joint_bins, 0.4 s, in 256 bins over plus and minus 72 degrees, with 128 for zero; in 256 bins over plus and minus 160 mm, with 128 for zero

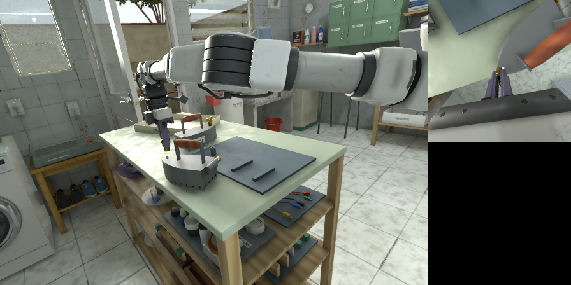R joints -37 102 101 59 74 88 -89, 891 97 121, -1 0 -100, -94 35 1, 6. Torso joints 681. Base. Camera 313 513 365, 62 -70 -35, -77 -62 -11

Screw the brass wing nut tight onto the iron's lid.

125 128 128 131 128 126 125 0 128 128 128 128
